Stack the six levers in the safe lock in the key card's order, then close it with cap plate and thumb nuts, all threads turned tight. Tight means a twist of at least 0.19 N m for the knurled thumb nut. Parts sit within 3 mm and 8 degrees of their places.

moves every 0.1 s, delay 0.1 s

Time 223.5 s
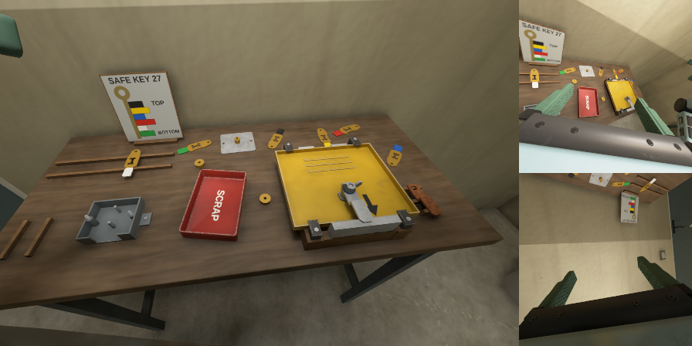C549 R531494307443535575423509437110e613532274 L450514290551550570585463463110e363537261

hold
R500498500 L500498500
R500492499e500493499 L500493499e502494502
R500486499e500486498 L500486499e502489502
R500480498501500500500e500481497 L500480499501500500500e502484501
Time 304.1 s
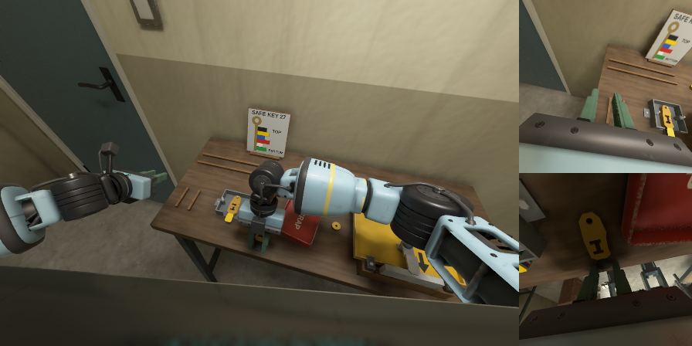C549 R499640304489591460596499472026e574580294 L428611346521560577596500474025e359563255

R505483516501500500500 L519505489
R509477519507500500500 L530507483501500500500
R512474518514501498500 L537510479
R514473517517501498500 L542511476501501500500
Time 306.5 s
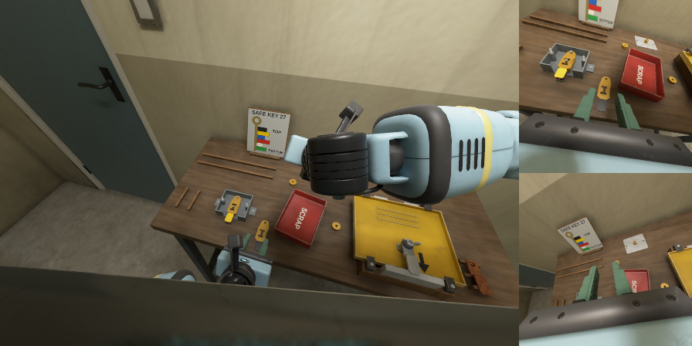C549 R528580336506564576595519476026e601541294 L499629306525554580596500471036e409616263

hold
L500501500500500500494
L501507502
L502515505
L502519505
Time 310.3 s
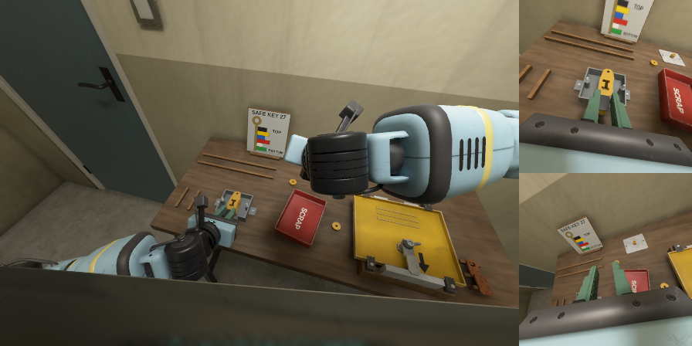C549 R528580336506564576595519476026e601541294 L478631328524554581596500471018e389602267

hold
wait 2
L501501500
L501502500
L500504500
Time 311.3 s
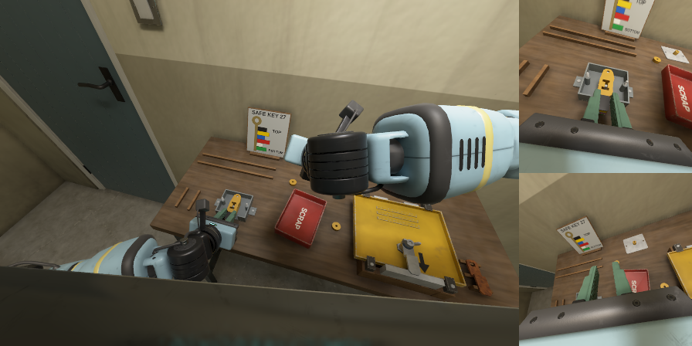C549 R528580336506564576595519476026e601541294 L478634328524554581596500471018e390603266

L500503500
hold
hold
hold
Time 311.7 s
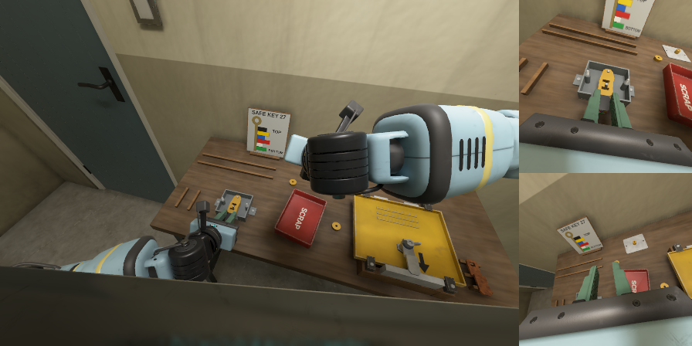C549 R528580336506564576595519476026e601541294 L478635328524554581596500471018e390603266

L500500500500500500510
L500500500500500500507
hold
hold
hold
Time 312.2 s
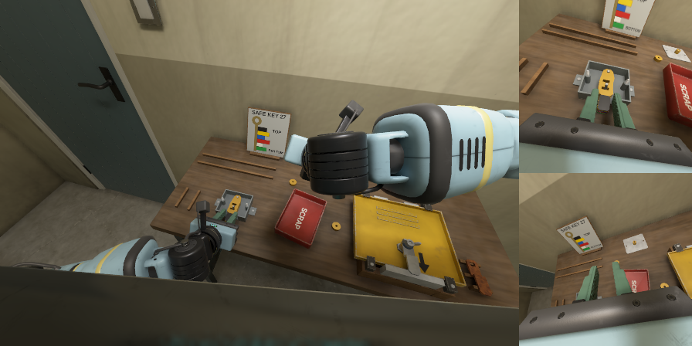C549 R528580336506564576595519476026e601541294 L478635328524554581596500471025e390603266

hold
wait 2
L497492492
L495483488
L497475506
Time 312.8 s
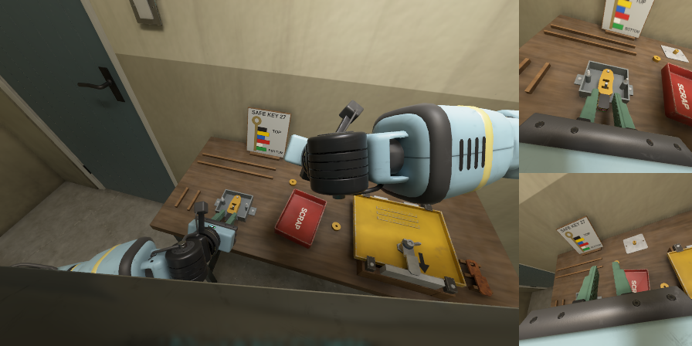C549 R528580336506564576595519476026e601541294 L477631325524554581596500471025e388602265

L501470529
L503471537
L503475533
L502482524
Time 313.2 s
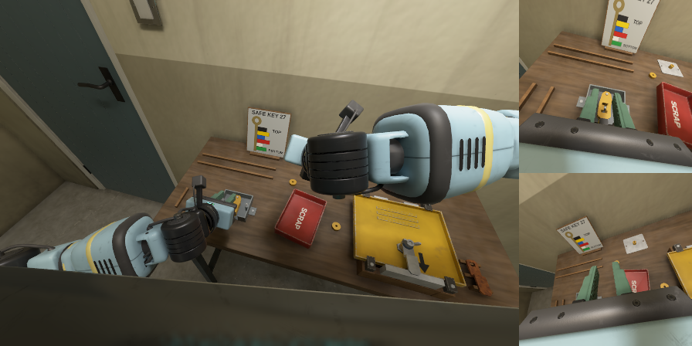C549 R528580336506564576595519476026e601541294 L478619339524554581596500471025e390597274

L501488515
L500494507
hold
hold
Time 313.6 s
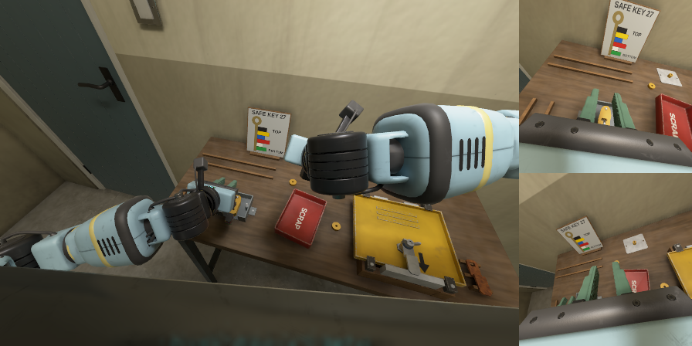C549 R528580336506564576595519476026e601541294 L478615343524554581596500471025e391595277

hold
B500498500
B499493500
B498488500
B497484500
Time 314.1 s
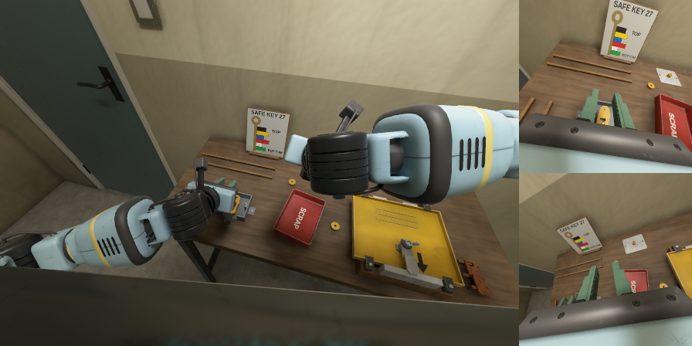C549 R528580336506565576595519476026e601541294 L479616343524554581596500471025e392595277

L501500500 B496480500
B495476499
B494473499
B494470500
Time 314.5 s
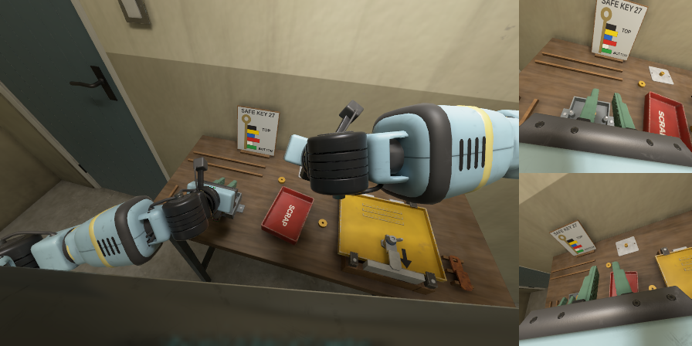C549 R528580336506564576595519476026e601541294 L478616343524554581596500471025e391595277

B494467500
B493465499
B493464499
B493464500
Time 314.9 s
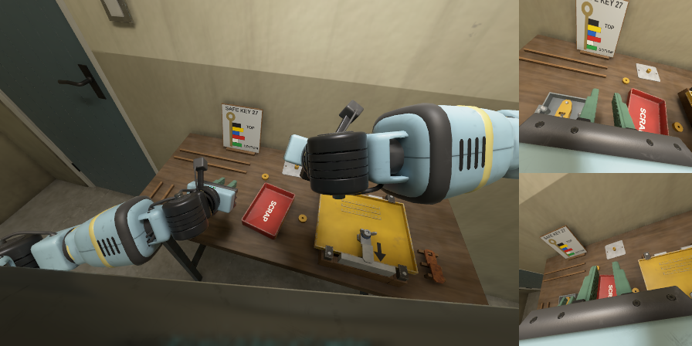C549 R528580336506564576595519476026e601541294 L478616343524554581596500471025e391595277

B493464500
B493464500
B493465499
B494467499
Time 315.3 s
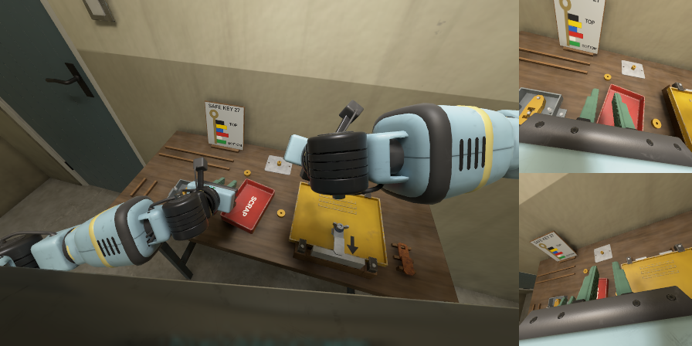C549 R528580336506564576595519476026e601541294 L478616343524554581596500471025e391595277

R500500500 B494469500
B495472500
B495475499
B496479499
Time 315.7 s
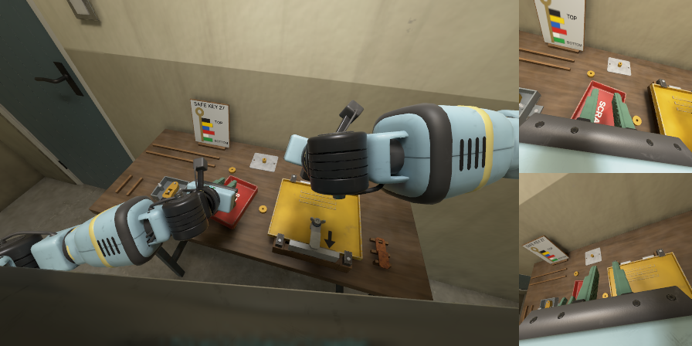C549 R528580336506564576595519476026e601541294 L478616343524554581596500471025e391595277

B497483500
B497487500
B498492500
B499496500
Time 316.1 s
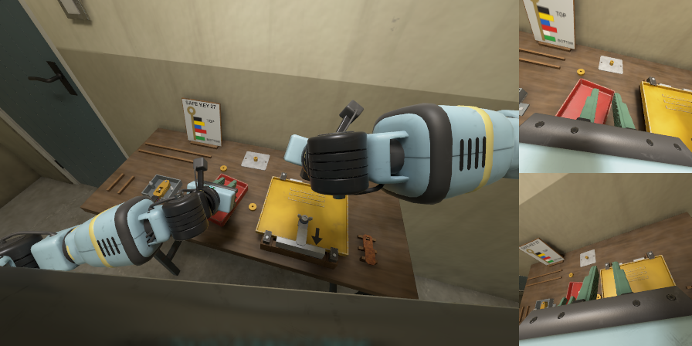C549 R528580336506564576595520476026e601541294 L478616343524554581596500471025e391595277

hold
hold
hold
hold
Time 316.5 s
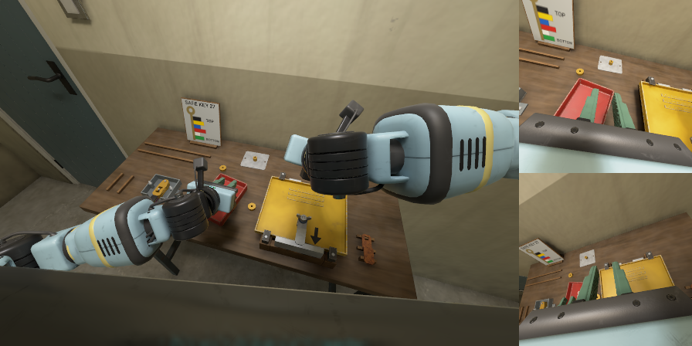C549 R528580336506564576595519476026e601541294 L478616343524554581596500471025e391595277

hold
L504503510500500500510
L509508522499499500500
L515512534
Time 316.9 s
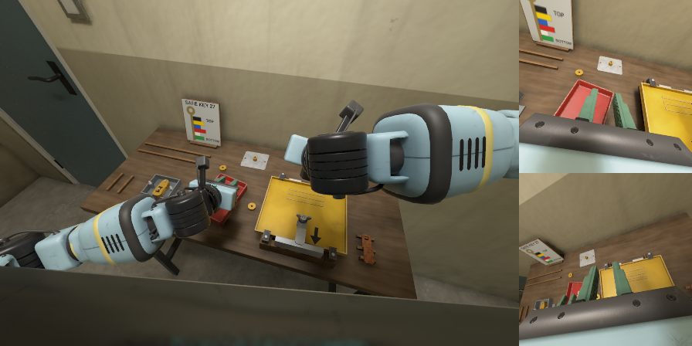C549 R528580336506564576595519476026e601541294 L480617348524554581596500472035e394596279

L518514542499499500500
L520515546498498501500
L520515546498498501500
L518514541
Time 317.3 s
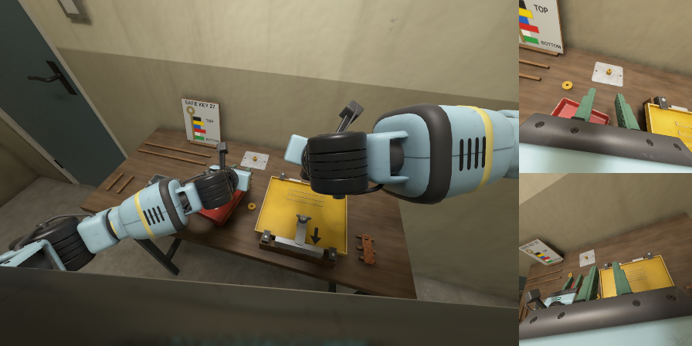C549 R528580336506564576595519476026e601541294 L489624367521556580597500474035e408596288

L515512535499499500500
L510508525
L506505516
L503503508
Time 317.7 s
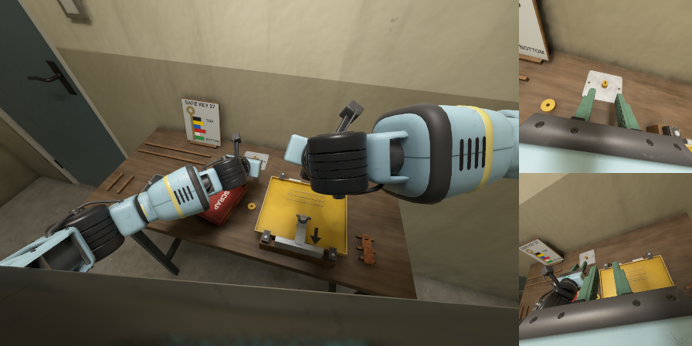C549 R528580336506564576595519476026e601541294 L493628379520557579597500475035e417595293

hold
hold
hold
L501504508500499500494
L503508517
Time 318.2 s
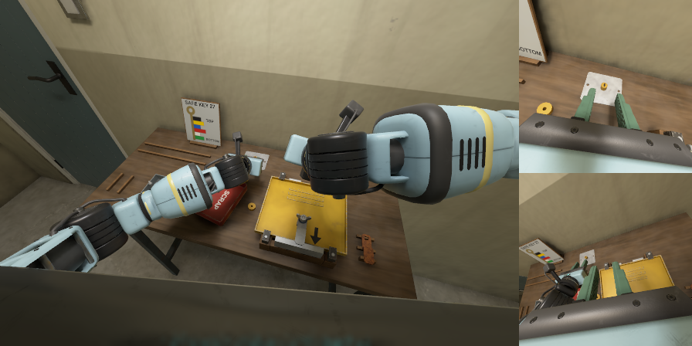C549 R528580336506564576595519476026e601541294 L494628380520557580597500475034e419595294

L505511523
L506513524
L504513518
L502512511
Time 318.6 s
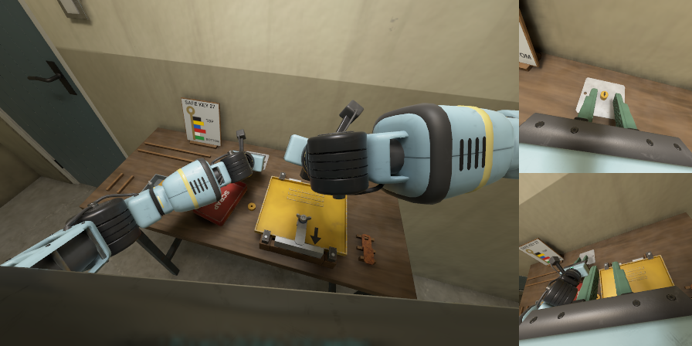C549 R528580336506565576595519476026e601541294 L496633389520557580597500476029e427593296

L501511506
L501509503
hold
L500502500
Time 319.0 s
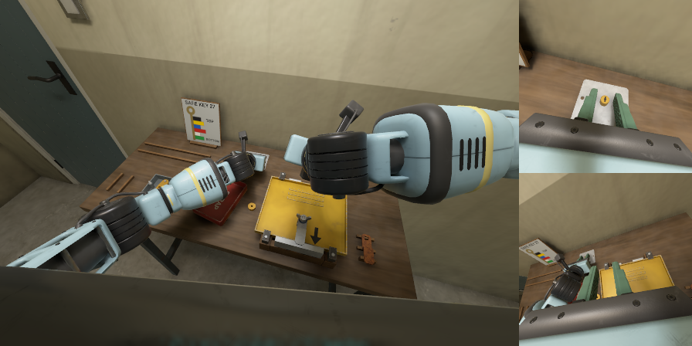C549 R528580336506564576595519476026e601541294 L496638392520557580597500476029e429594296

hold
L501500500500500499470
hold
L500500500500500500500
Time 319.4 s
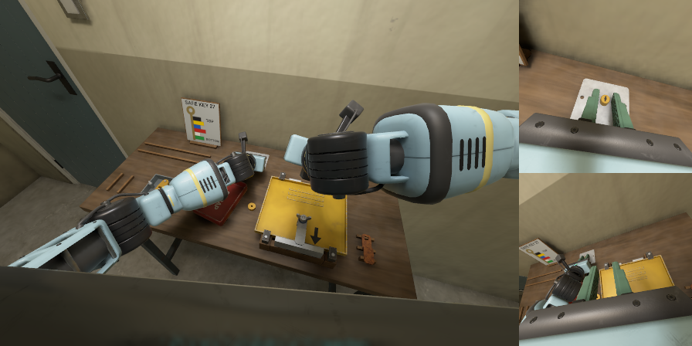C549 R528580336506564576595519476026e601541294 L497638392520557580597499476015e430594296

hold
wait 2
L500492500
L500483500
L500475500
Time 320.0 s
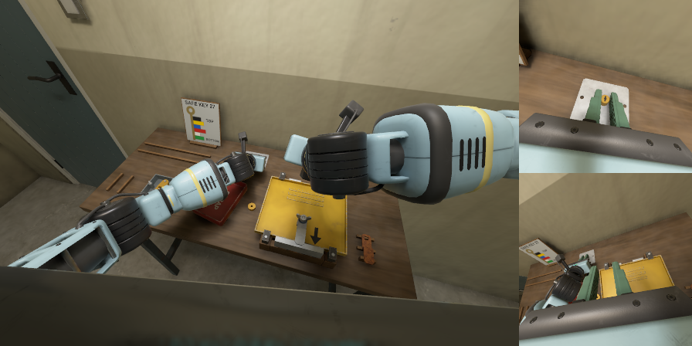C549 R528580336506565576595519476026e601541294 L497636392520557580597499476015e428593297

L500475500
L500479500
L500487500
L500494501
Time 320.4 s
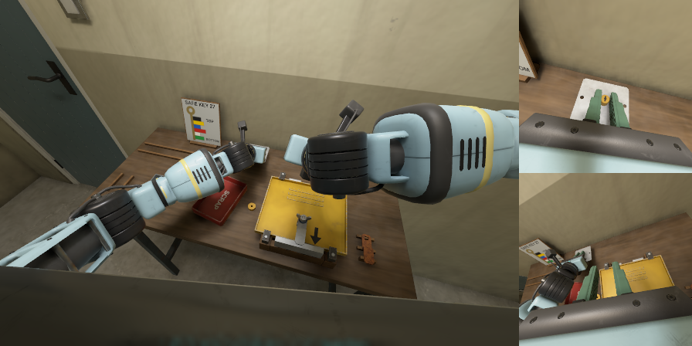C549 R528580336506564576595519476026e601541294 L497626392520557580597500476015e426590299

L500497500
hold
hold
L491500495
